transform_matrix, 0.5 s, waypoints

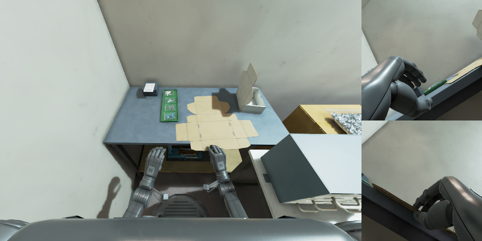R 400 -171 7, 92 20 -34, 33 8 94, 0, tips 16 39 124, 24 51 125, 4 52 124, -12 50 122, -28 50 109. L 357 99 28, 86 -26 -44, -42 12 -90, 31, tips 15 -24 124, 21 -70 125, 4 -70 125, -12 -71 122, -28 -73 109. Base. Head 0 50. Camera 65 0 663, 64 0 -76, 0 -100 0
right matrix: -0.213 0.328 0.920 0.400 0.977 0.079 0.198 -0.171 -0.008 0.942 -0.337 0.007; gripper: 0.000; thumb: 0.016 0.039 0.124; index: 0.024 0.051 0.125; middle: 0.004 0.052 0.124; ring: -0.012 0.050 0.122; little: -0.028 0.050 0.109
left matrix: -0.284 -0.423 0.861 0.357 -0.959 0.124 -0.255 0.099 0.001 -0.898 -0.441 0.028; gripper: 0.031; thumb: 0.015 -0.024 0.124; index: 0.021 -0.070 0.125; middle: 0.004 -0.070 0.125; ring: -0.012 -0.071 0.122; little: -0.028 -0.073 0.109
base: 0.000 0.000 0.000
head: 0.000 0.872

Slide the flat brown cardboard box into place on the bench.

right matrix: -0.136 0.339 0.931 0.363 0.991 0.051 0.126 -0.120 -0.005 0.939 -0.343 0.006; thumb: 0.019 0.071 0.108; index: 0.019 0.034 0.117; middle: 0.004 0.046 0.122; ring: -0.012 0.045 0.120; little: -0.027 0.050 0.109
left matrix: -0.284 -0.423 0.860 0.357 -0.959 0.125 -0.255 0.099 0.001 -0.897 -0.441 0.028; index: 0.021 -0.069 0.125; little: -0.028 -0.072 0.109
